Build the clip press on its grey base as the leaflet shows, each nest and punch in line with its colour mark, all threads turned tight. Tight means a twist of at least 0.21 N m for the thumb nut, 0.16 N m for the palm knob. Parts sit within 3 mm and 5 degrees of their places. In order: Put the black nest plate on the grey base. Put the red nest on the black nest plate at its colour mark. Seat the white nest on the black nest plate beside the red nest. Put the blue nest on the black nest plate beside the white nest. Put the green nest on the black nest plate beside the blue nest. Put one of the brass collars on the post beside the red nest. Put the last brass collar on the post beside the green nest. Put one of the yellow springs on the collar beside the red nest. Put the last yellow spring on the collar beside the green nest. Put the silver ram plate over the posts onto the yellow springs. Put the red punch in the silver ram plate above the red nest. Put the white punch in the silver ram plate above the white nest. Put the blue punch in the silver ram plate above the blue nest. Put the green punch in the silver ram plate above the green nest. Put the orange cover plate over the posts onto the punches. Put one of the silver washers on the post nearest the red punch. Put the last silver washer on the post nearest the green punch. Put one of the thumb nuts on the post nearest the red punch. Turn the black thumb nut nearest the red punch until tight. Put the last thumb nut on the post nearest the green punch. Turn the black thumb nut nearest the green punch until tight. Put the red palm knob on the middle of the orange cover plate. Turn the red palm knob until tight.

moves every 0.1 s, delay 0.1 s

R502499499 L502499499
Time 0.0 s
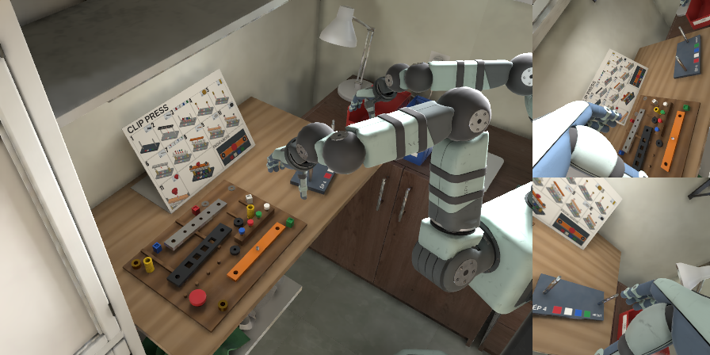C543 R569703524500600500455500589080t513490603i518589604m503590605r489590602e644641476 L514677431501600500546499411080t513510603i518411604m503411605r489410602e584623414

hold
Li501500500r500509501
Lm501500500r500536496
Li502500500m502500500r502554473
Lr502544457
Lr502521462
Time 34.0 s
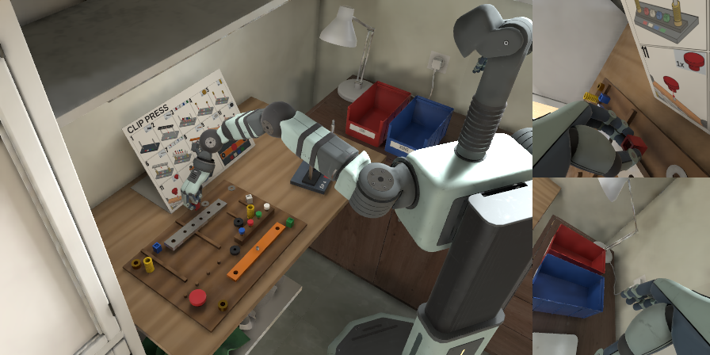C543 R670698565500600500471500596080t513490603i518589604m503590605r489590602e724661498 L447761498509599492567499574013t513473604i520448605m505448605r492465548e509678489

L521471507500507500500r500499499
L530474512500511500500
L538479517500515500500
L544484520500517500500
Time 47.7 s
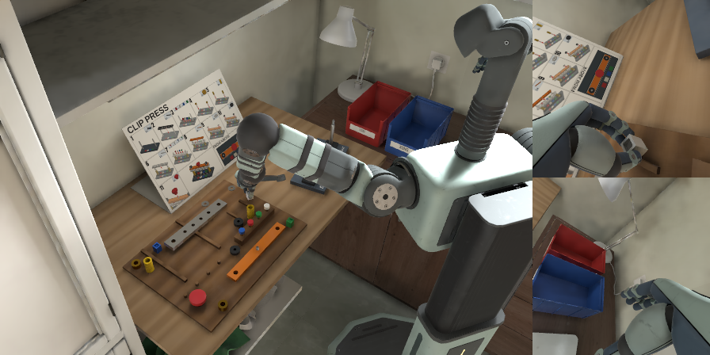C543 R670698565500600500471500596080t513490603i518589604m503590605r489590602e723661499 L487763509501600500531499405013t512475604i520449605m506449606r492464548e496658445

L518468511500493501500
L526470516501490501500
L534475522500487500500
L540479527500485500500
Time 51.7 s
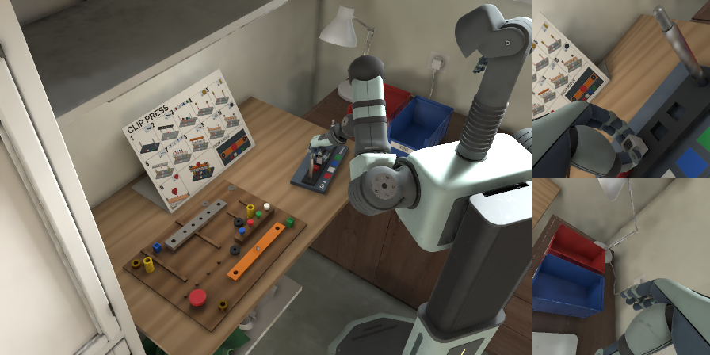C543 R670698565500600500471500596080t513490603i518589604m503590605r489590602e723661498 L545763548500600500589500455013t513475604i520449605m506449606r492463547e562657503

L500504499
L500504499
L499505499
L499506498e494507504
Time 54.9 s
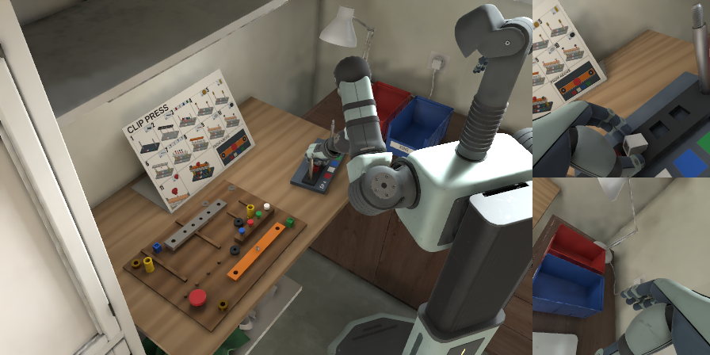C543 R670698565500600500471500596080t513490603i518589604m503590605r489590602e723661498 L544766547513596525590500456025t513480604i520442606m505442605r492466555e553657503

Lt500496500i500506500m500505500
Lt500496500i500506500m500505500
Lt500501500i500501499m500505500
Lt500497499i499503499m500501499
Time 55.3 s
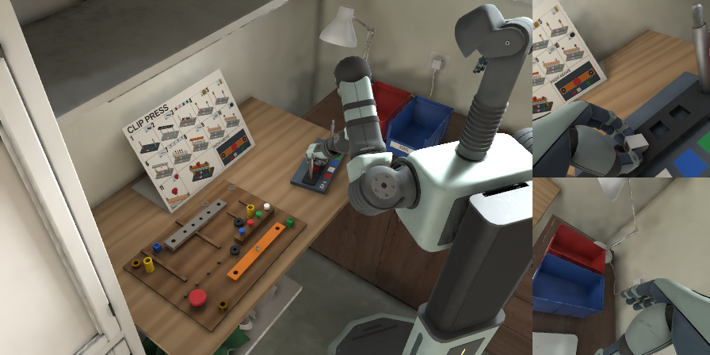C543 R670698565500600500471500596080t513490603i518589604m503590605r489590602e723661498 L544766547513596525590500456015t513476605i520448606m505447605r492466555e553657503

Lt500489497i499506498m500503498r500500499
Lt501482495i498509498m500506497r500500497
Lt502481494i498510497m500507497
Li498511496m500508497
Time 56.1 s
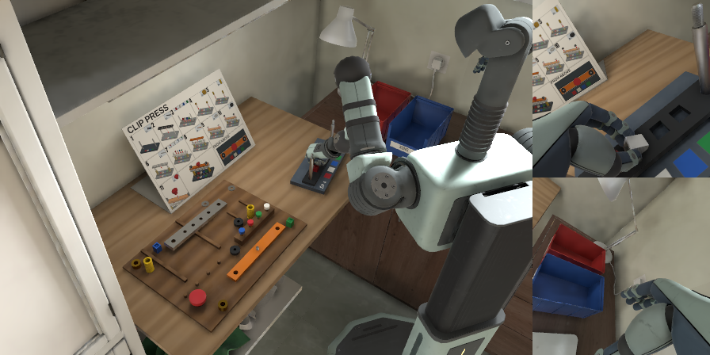C543 R670698565500600500471500596080t513490603i518589604m503590605r489590602e723661498 L544766547513596525590500456013t513475604i520449606m505449605r492466551e553657503

Lr500500498e493503501
Le480508501
Le470512500
Lr500499498e468515499
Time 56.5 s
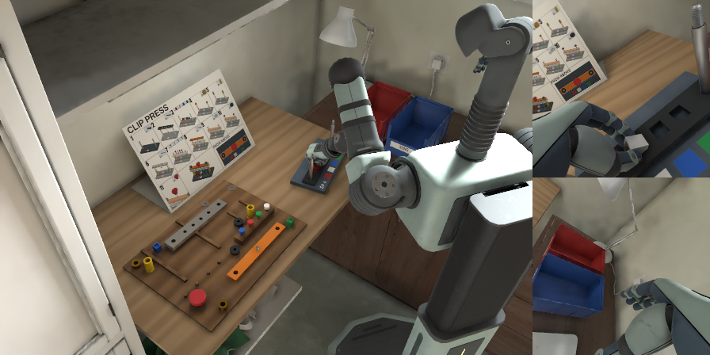C543 R670698565500600500471500596080t513490603i518589604m503590605r489590602e723661499 L544766547512596525590500456013t513475604i520449606m506449605r492466549e550658503

Le469516498
L500499499e475518499
L500498499e484511499
L499496499r500499499e494503499
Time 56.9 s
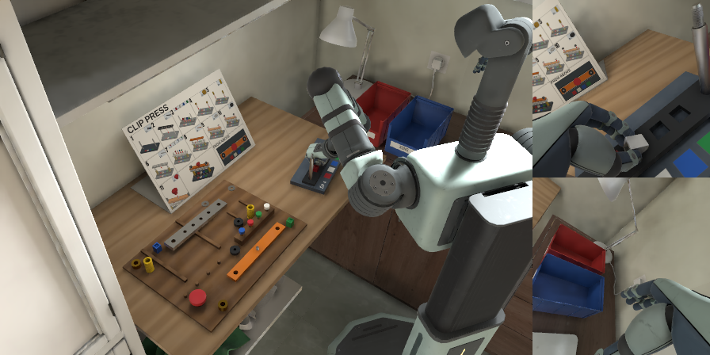C543 R670698565500600500471500596080t513490603i518589604m503590605r489590602e723661498 L544766547513596525590500456013t513475604i520450606m506449605r492465547e537664502

L500493499500500501500e501497499
L500491499498500502500
L501492500494500503500
L500495501490500505500
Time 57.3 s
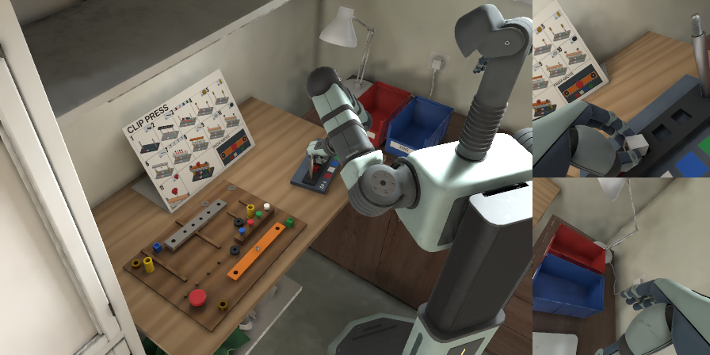C543 R670698565500600500471500596080t513490603i518589604m503590605r489590602e724661498 L544763547510597521590500456013t513475604i520450606m506449605r492464547e537663502

L500498502487499507500
L501499503485499508500
L502500503484500508500
L501500502483500508500
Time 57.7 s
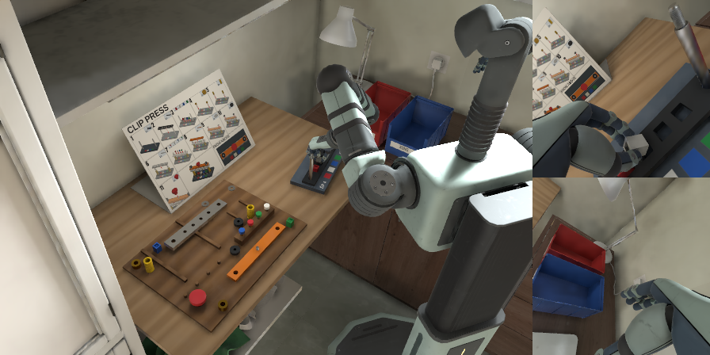C543 R670698565500600500471500596080t513490603i518589604m503590605r489590602e723661498 L544763548501600503590501457013t513475604i520450606m506449605r492464547e543663504

L501501502483499509500
L501500502484499509500
L501500502484500509500
L501500502484500508500
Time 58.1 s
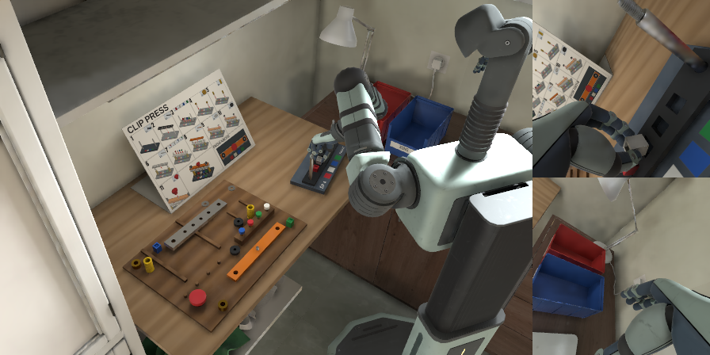C543 R670698565500600500471500596080t513490603i518589604m503590605r489590602e723661498 L544763548488597479590502457013t513475604i520450606m506449605r492464547e555668508

L502501502484499508500t503481493m499508496
L501501502486499507500
L501501501490500506500
L500500500494500504500
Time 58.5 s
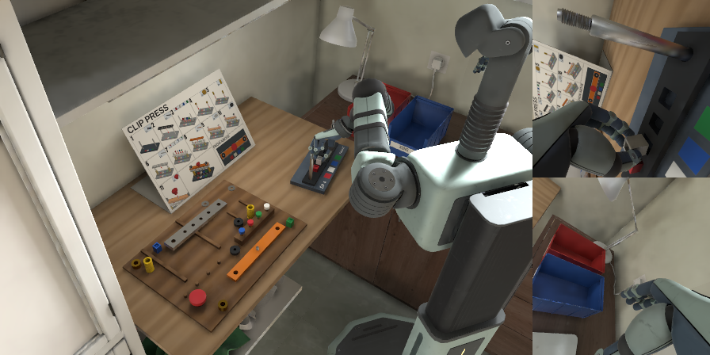C543 R670698565500600500471500596080t513490603i518589604m503590605r489590602e723661498 L545763549478588459590502457012t513475604i520449606m505449605r492464547e568677510

L500500499497500502500
L499499498
hold
hold
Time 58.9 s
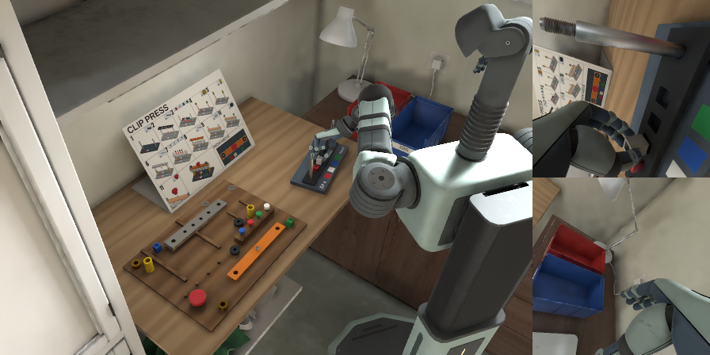C543 R670698565500600500471500596080t513490603i518589604m503590605r489590602e723661498 L545763549476586455590503457012t513475604i520449606m505449605r492464547e572682511

L499500499500501499500
L499500499500502498500
L499500499500502497500
L499501498
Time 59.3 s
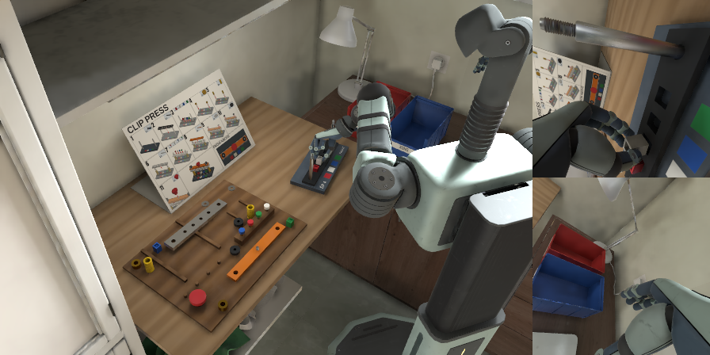C543 R670698565500600500471500596080t513490603i518589604m503590605r489590602e723661498 L545764549477587455589501455012t513475604i520449606m505449605r492464547e571680511

L499502498500501499500e504500500
L499504498
L500503499
L500504498
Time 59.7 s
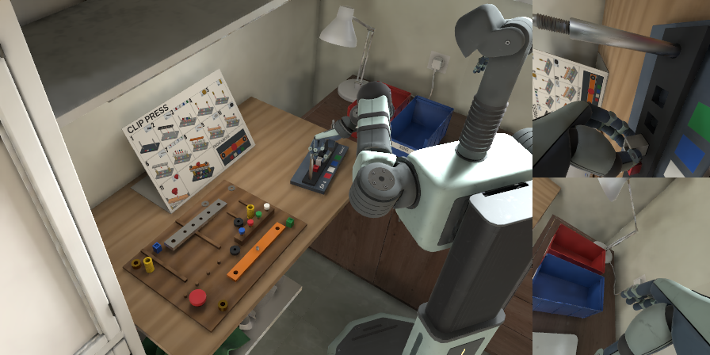C543 R670698565500600500471500596080t513490603i518589604m503590605r489590602e723661498 L545765549477587455589500454012t513475604i520449606m505449605r492464547e572680511

L499505498
hold
hold
hold
hold
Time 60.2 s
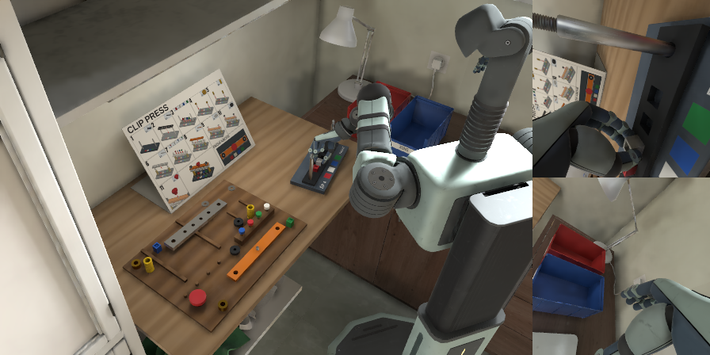C543 R670698565500600500471500596080t513490603i518589604m503590605r489590602e723661498 L545766549477587455589500454013t513475604i520450606m505449605r492464547e572681511

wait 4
Lt501488497i499506499m500504499
Lt500498500i500501500m500501500
Lt500501500i500499500m500499500
hold
Lt500500499i500499499m500499499
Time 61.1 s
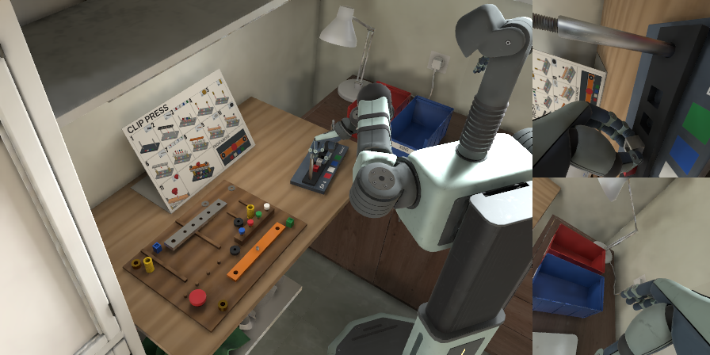C543 R670698565500600500471500596080t513490603i518589604m503590605r489590602e723661498 L545766549477587456589500454015t513476605i520449606m505448605r492464547e572681511

Lt500500499i500498500m500499500
Lt500503500i500495500m500496500
Lt500506500i500491500m500494500r500501504
Lt500504500i500490499m500495500r500502505
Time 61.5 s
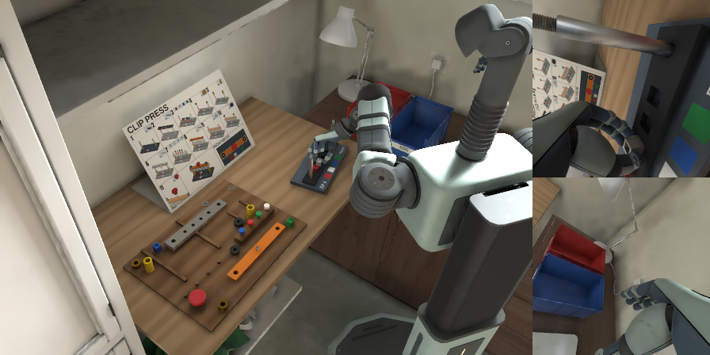C543 R670698565500600500471500596080t513490603i518589604m503590605r489590602e723661498 L545766549477587455589500454018t513478604i520447605m505447605r492464547e572681511

Lt500501500r500502506
Li500498500r500501505
Li500502500m500499500
Lr500500502
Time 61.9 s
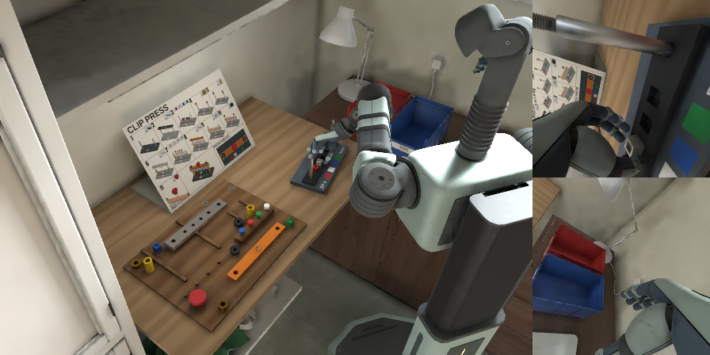C543 R670698565500600500471500596080t513490603i518589604m503590605r489590602e723661498 L545766549477587455589500454029t513481604i520438605m505442605r492466553e572681511

Li500502500
Lr500500501
L499496498
L499489498
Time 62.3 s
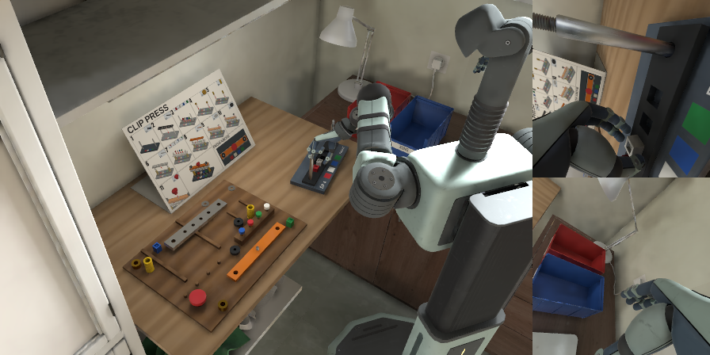C543 R670698565500600500471500596080t513490603i518589604m503590605r489590602e723661498 L545766549477587455589500454027t513481604i520440605m505441605r492466555e572681511

L499477499
L499462499
L499450498
L499444498
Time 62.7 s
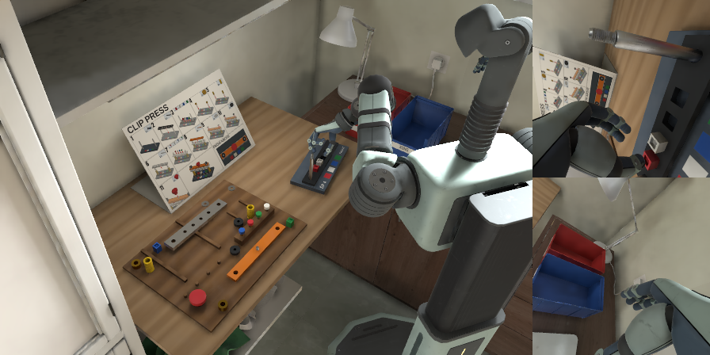C543 R670698565500600500471500596080t513490603i518589604m503590605r489590602e723661498 L545752549477587456589500454027t513481604i520440605m505441605r492466555e571670508

L496447495
L488458490501500499500
L476472483502501499500e485464482
L464489475503501498500e476465480
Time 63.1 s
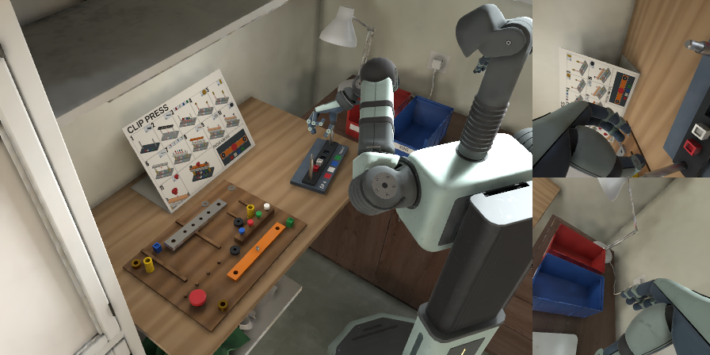C543 R670698565500600500471500596080t513490603i518589604m503590605r489590602e723661498 L542735547478588457589500454027t513481604i520440605m505441605r492466555e569659504

L457501468504501497500e464470480
L454507465505502497500e454477480
L453508465505502497500
L453508464505502497500
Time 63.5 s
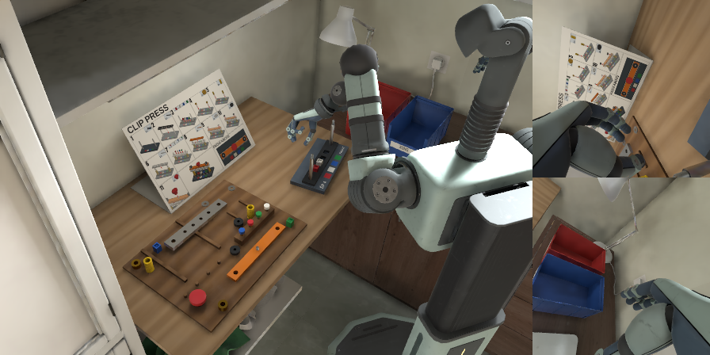C543 R670698565500600500471500596080t513490603i518589604m503590605r489590602e723661498 L522736533481591463587499452027t513481604i520440605m505441605r492466555e550644493

L453508464505502497500
L454508465505502497500
L453508465505502498500
L452508464505502498500
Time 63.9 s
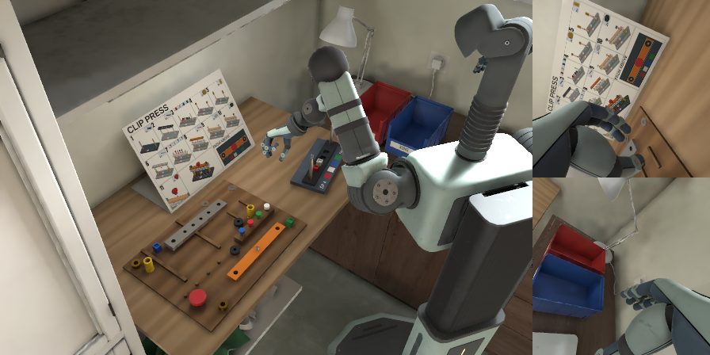C543 R670698565500600500471500596080t513490603i518589604m503590605r489590602e723661498 L505739521483594470586499449027t513481604i520440605m505441605r492466555e535640484

L452508464505502497500
L452508463505502497500e454506452
L453507464505502497500
L452508464505502497500
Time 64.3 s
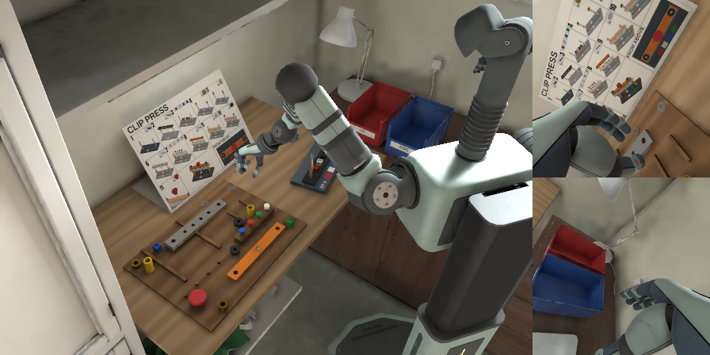C543 R670698565500600500471500596080t513490603i518589604m503590605r489590602e724661498 L482743504487597478584499446027t513481604i520440605m505441605r492466555e512642461

L453508464505502498500
L453509463505502497500e481512451
L454509465505502497500e494504467
L454508465504502497500e500500482
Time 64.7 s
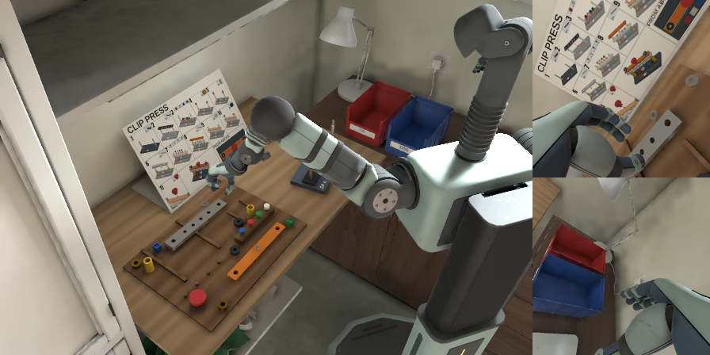C543 R670698565500600500471500596080t513490603i518589604m503590605r489590602e724661499 L465747492491598485583499444027t513481604i520440605m505441605r492466555e504646444

L454507464504502497500e499501492
L453507464505502497500e496505499
L453508464505502497500e491511504
L454509465505502497500e487518505
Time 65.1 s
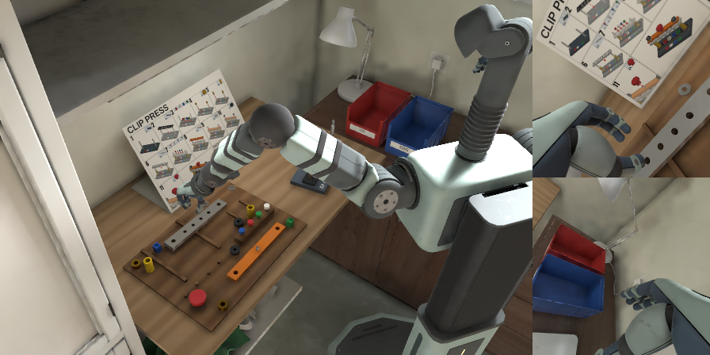C543 R670698565500600500471500596080t513490603i518589604m503590605r489590602e723661499 L446751478495599491581498441027t513481604i520440605m505441605r492466555e503647439

L454509466505502498500e483525504
L458511468505502498500e481531502
L465513473504501498500e482533495
L477518481503501498500e485532490
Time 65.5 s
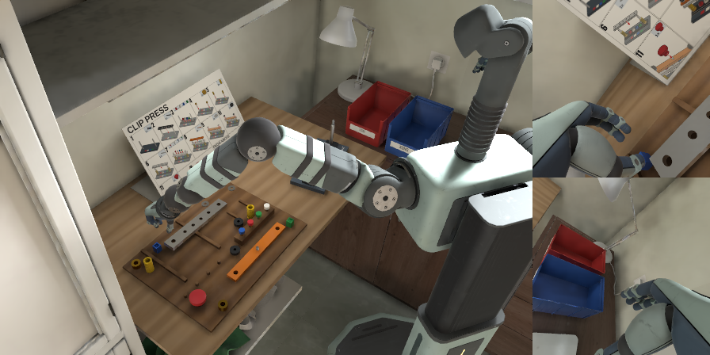C543 R670698565500600500471500596080t513490603i518589604m503590605r489590602e723661499 L425756464500600498579499439027t513481604i520440605m505441605r492466555e495660440

L487521489
L495517496
L500511499
hold
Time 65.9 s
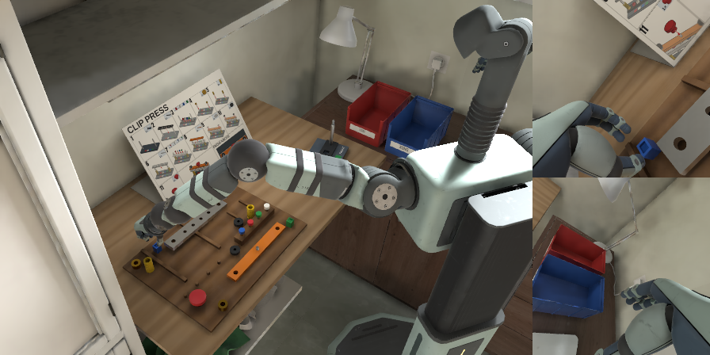C543 R669698565500600500471500596080t513490603i518589604m503590605r489590602e723661499 L422763461501600499579499438027t513481604i520440605m505441605r492466555e492668437

hold
hold
L501499499
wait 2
L502499500
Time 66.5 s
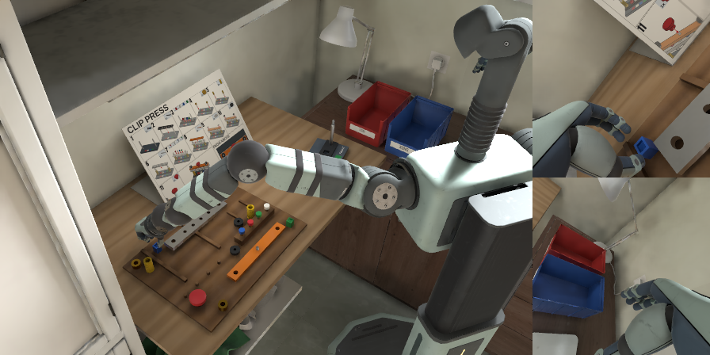C543 R670698565500600500471500596080t513490603i518589604m503590605r489590602e723661499 L422764461500600499579499438027t513481604i520440605m505441605r492466555e491669437

L503499501
hold
hold
hold
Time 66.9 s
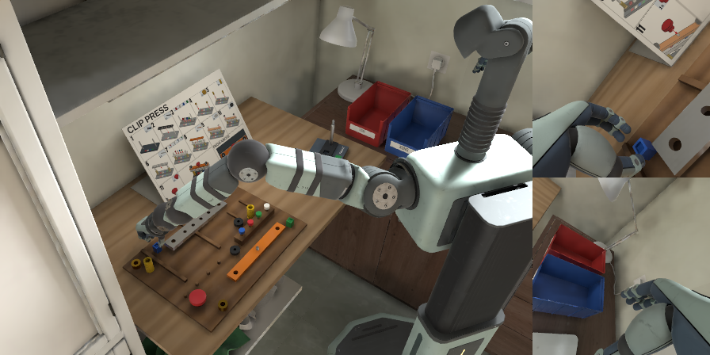C543 R670698565500600500471500596080t513490603i518589604m503590605r489590602e723661499 L422764461500600499579499438027t513481604i520440605m505441605r492466555e491668437

L501500499501500500500
L501502499501501500500
L502504499
L502504500501502500500
L502505500
